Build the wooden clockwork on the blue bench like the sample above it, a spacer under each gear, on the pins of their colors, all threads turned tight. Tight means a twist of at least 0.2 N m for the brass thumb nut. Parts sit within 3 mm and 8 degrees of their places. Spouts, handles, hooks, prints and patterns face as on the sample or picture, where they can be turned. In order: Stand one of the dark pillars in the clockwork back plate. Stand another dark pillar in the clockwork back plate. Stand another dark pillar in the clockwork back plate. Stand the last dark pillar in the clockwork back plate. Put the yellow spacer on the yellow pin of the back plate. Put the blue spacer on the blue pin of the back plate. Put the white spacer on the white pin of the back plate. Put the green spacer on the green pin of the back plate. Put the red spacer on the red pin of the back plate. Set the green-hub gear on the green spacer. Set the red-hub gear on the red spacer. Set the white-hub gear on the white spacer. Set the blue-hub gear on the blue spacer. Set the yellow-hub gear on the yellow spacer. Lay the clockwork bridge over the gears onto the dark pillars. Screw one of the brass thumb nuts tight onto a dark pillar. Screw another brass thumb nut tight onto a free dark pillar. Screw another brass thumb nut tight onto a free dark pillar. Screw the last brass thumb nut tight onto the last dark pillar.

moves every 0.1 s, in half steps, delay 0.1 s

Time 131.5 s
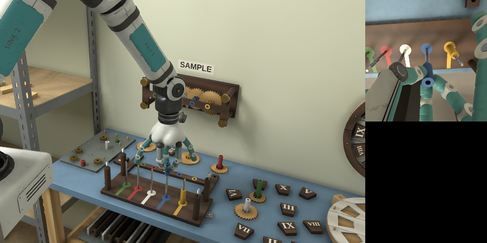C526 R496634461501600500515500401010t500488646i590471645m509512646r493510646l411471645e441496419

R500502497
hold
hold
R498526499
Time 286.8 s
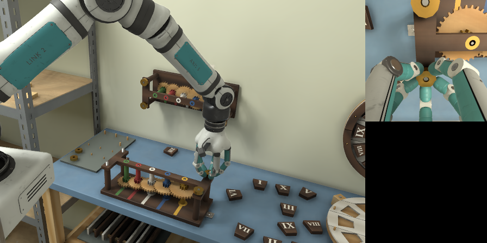C526 R529637460500600500490500599021t500481646i518494646m510516646r489514646l483494646e460511421

R493498500502606501500
R493498500502606501500
R493498500500606500500
R494498501500606500500t500519489m488475483r514481485l522510485
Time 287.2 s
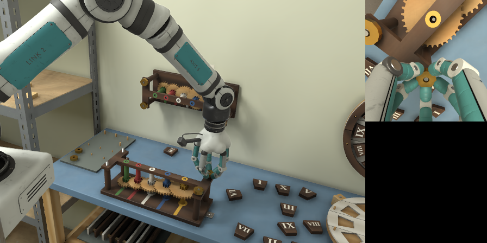C526 R529637460500600500564500577022t500481646i518495646m510516646r489515646l482494646e460510420

R494498501500606500500
R494498501502606501500
R494498501502604501500
R494498501499604502500
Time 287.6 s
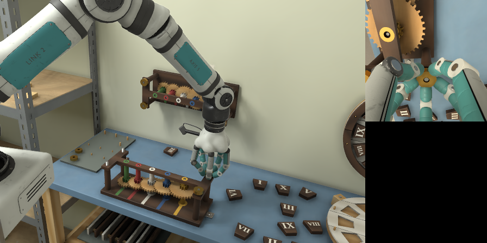C526 R529637460500600500600500507022t500482646i518495646m510517647r489515646l483495646e459510420

R494498501499606502500
R494498501500606500500
R494498501500606500500
R494498501500606500500
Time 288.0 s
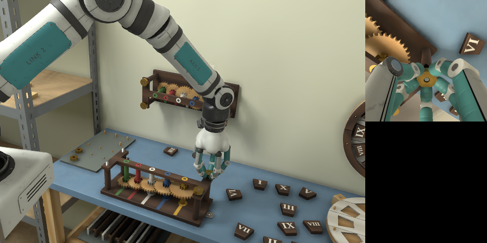C526 R529637460500600500575500434022t500482646i518495646m510517647r489515646l483495646e460511420

R494498501500606500500i475507484m487474481l521510486
R494498501500606500500
R496498499500604500500
R496498499500604500500t499518489r511480486l520509487
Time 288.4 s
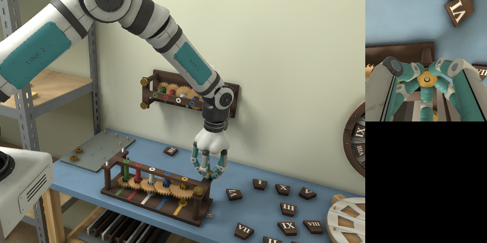C526 R529637460500600500504500400022t500482646i518494647m511516647r490516646l483496646e459510421

R496498499500606500500t500513493i482506490m490481488r508485491l514506492
R496498499500606500500t500504498i494502497m497494497r502496498l504502498
R496498499502596501500t500500499i500501500m500501500r500501500l500501500
R496498499502556501500t500500499i500500499l499500500
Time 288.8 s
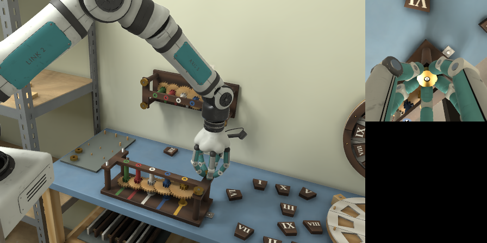C526 R529637460500600500432500426023t500480646i520494647m512516647r490516646l483495646e459510421

R496498499500520500500t500500499m500501500r499501500
Ri500501500l499500500
R497498498t500498500i502500500m501503500r498502500l497500500
Rt500494500i505499499m503505499r496504500l494498500
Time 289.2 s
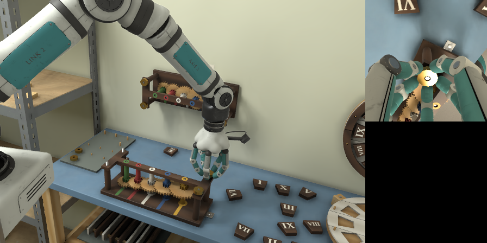C526 R528637460500600500421500439027t500479646i522493647m513518647r489517646l482495646e459510421

Rt500493500i505499499m503504499r496504500l494498500
R498498499500472500500t500496500l495498500
R498496499500428500500i501500500r498502500
R498496499500404500500t500501500l499499500
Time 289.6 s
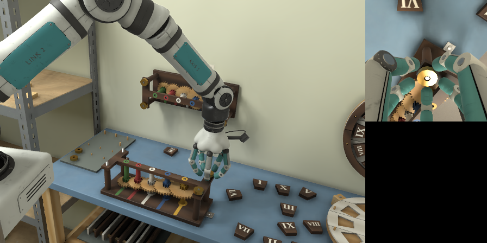C526 R528637460500600500432500427038t500472646i526492646m516522646r486521646l475493646e460511421

R498494499500398500500i499500500
R497496498502396501500m500499500
R497496498502396501500
R498496496501396498500
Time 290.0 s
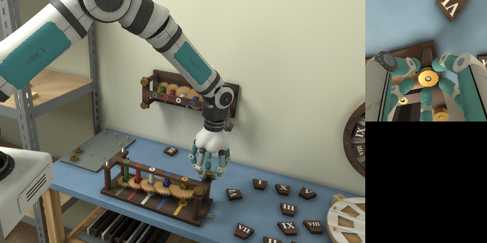C526 R528637460499600500504500400038t500473646i526492646m516522646r485522646l475492646e459511421

R498496499501396498500
R498496499500396500500
R498498499500396500500
R498498499502396501500
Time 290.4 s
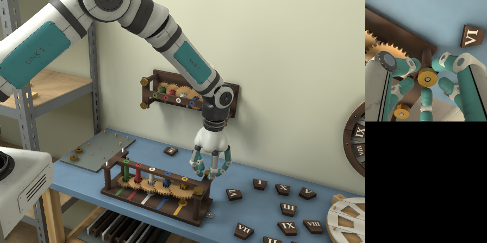C526 R528637460500600500575500433038t500473646i526492646m516521646r485522646l475492646e459510421

R497498498502396501500
R497498498500396500500
R497498498501396498500
R498498499501396498500
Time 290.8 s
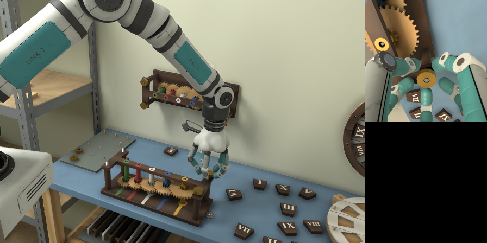C526 R528637460500600500600500507038t500473646i526492646m516521646r485522646l475492646e459510421

R500496497500396500500
R498496499500396500500
R498498499500396500500
R497498498500396500500
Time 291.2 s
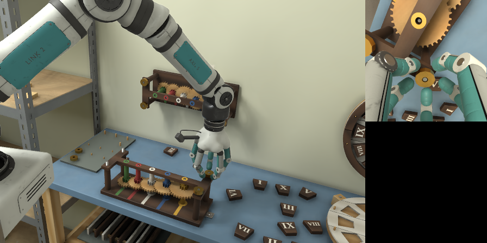C526 R528637460500600500565500576038t500473646i526492646m516521646r485522646l475492646e459510420

R497498498500396500500
R498498499500396500500
R498498499500396500500
R497498498502396501500
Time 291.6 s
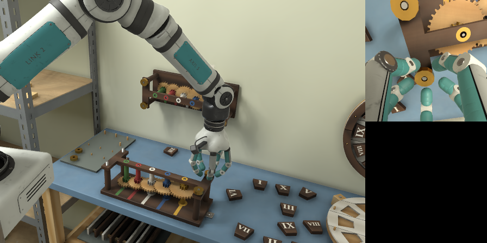C526 R528637460500600500500500600038t500473646i526492646m516521646r485522646l475492646e459510421

R497496498502396501500
R498498499501396498500
R498498499501396498500
R497500498500396500500
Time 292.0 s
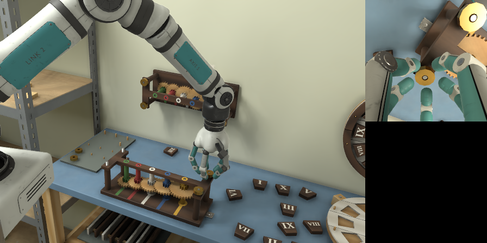C526 R528637460500600500422500562038t500473646i525492646m516521646r485522646l475492646e459510421

R497500498500396500500t500499500r499500500
R498500499501396498500t500502500i497501500m498498500r501497500l503501500
R498498499503396500500t500504500i496502500m497497500r502497500l504501500
R497498498500424500500i495502500m497496500r502497500l504501500
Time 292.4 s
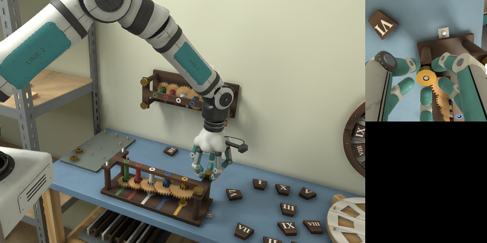C526 R528637460500600500401500487036t500474646i524492647m515521646r485521646l476492646e460511421

R497498498500466500500t500504500i495501500m497496500r502497500l504501500
Rt500503501i500499500m497496500r502497500l504501500
R498498499t500499500m497496500r502497500l504501500
R498498499500502500500t500498500m497496500r503496500l505502500
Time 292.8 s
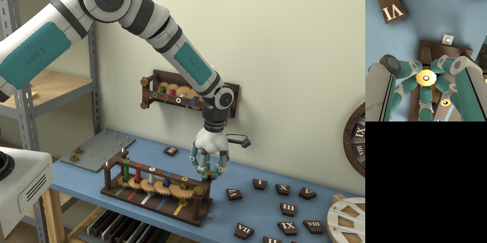C526 R528637460500600500407500463027t500478647i523493647m512516647r487517646l481494647e460511421

R498498499500528500500m500500499l505502500
R498498499500570500500m500500499r503496500l500500499
R498500499500598500500r503496500l500499499
R497500498498604499500t500501499i497501499m497498499r501498499l504501498
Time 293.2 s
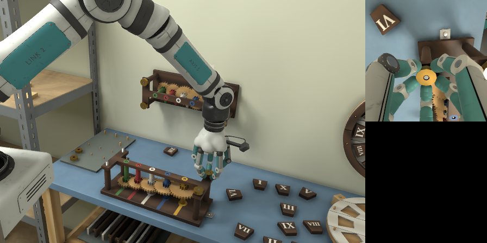C526 R528637460499600500400499497026t500476647i523492647m513516647r490514647l482495647e460511421

R498498496498604499500t500508496i488504494m492490494r506491493l515504493
R500498497500604500500t500515493i480507489m487483488r511484487l524506487
R498498496500604500500t500518491i477508486m485480484r514480484l528507482
R496496495500604500500m487481485r513481485l527505483
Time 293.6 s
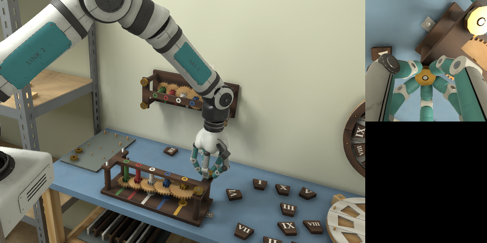C526 R529638461500600500428500570020t500478646i520494646m509514646r492513645l483497646e460511421

R496496495499604502500l527504483
R495496494499604502500
R494496495500604500500i478506487
R492496494500606500500
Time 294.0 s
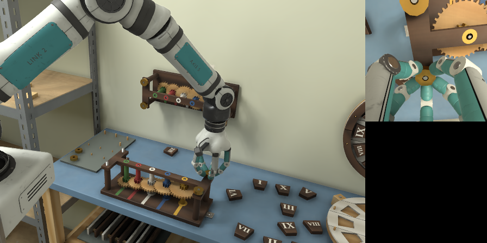C526 R529638460500600500500500600020t500478646i519494645m509514645r492513645l483498646e460511421

R491496496499606502500
R491496496499604502500
R490496497500604503500i479506487m489480485r512481485l528503482
R490496497500604503500
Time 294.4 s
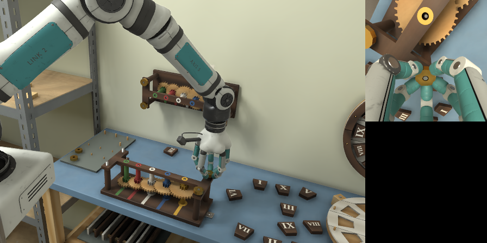C526 R530638460501600500565500576020t500479645i519494645m509514645r492513645l483498646e460511421

R488496499499604502500
R488496499499604502500
R489496502502604501500
R489496502502604501500
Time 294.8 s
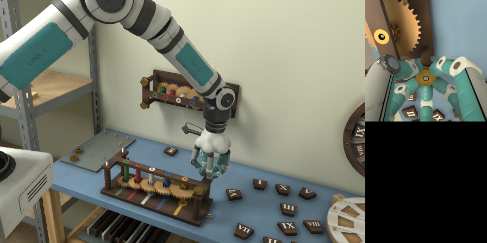C526 R530638459500600500600500497020t500479645i519495645m509515646r492513646l483498646e460511420

R490496503500604500500
R489496504499604502500
R491496506502604501500t500515492i478505487m488478485l528502482
R494496505500604500500
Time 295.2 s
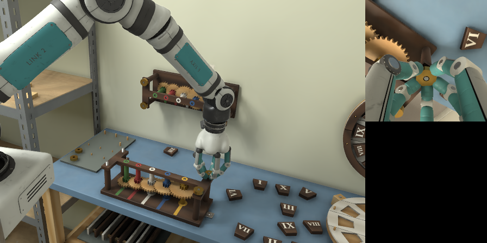C526 R529638459500600500567500426020t500480645i520495645m509515646r492514646l483498646e460511420

R494496505500604500500
R495496506500604500500
R495496506500604500500
R496496505501604498500t500514492i478505487m488479485r510481487l526503483
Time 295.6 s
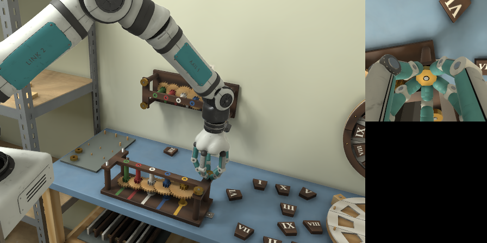C526 R528638459500600499494499400020t500479645i520495646m510515646r492513645l484498646e460511421

R498496506501604498500t500507497i489503495m494489494r505491495l513501493
R499496504500604500500t500501500i500501500m499500500r500501500l500500501
R499498504500576500500t500499500i500501500m500501500l499500500
R499498502500534500500i500500499r499500499
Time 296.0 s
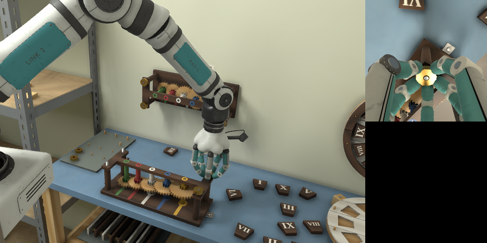C526 R528638460500600500426499433023t500478646i521494646m511516647r492515646l482498647e460511421

Rt500499499i500500499m500500499r499499499l500499499
Rt500499499i501499499m500500499r499500499l499499499
Rt500495500i504498500m503504500r496504500l495497500
Rt500495501i505497501m505506500r493507501l491494500
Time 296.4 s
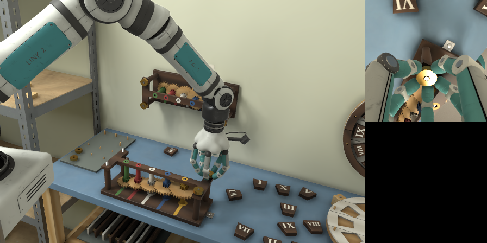C526 R528638460499600500421499439026t500477645i523494646m512517646r491516645l481498646e460511421

R498498499501494498500i503498501l493494500
R498498499501460498500t500499501
R497496498500420500500m501500500r498501500l499498500
R497494498500400500500r499500500
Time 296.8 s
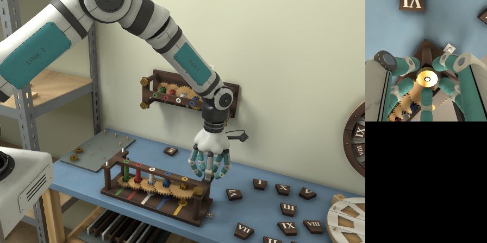C526 R528638460500600500436500423039t500472646i526492647m516523646r485522646l474492646e460511421

R498494499502396501500
R498496499502394501500
R498496499500394500500
R497496498500396500500
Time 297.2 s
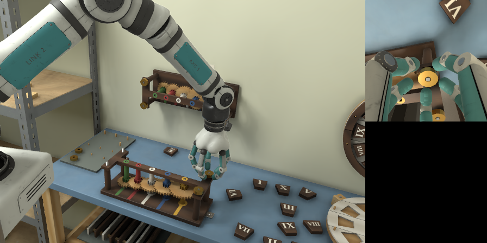C526 R528637460499600500511500401039t500472647i526492647m516522646r484522646l474492646e460511421

R498496499501396498500
R500498497503396500500
R497498498500396500500
R497496498500396500500
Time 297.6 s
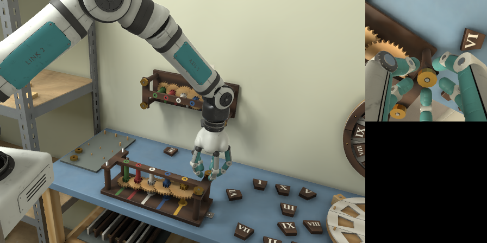C526 R529637460500600500579500438039t500472647i526492647m516522646r484522646l474492646e460510420

R498496499500396500500
R500498497500396500500
R498498499500394500500
R498496499502394501500
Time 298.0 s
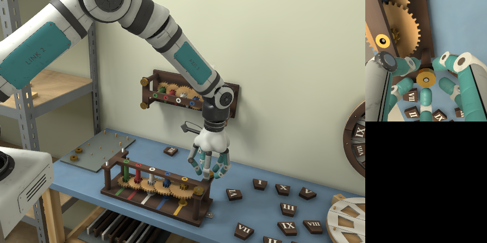C526 R529637460500600500600500504039t500472647i526492647m516522646r484522646l474492646e459511421

R497496498502396501500
R497498498500396500500
R498498499501396498500
R498498499501396498500
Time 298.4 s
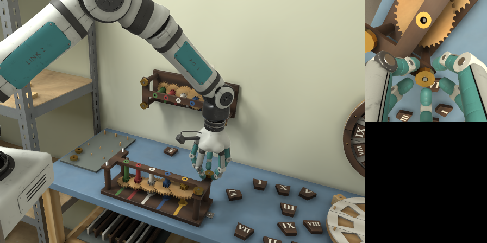C526 R529637460500600500558500581039t500472647i526492647m516522646r484522646l474492646e460511421

R497498498500396500500
R497500498500394500500
R498500499500394500500t500502500i499500500r500499500
R498500499500396500500t500505500i495501500m497497500r502497500l503501500
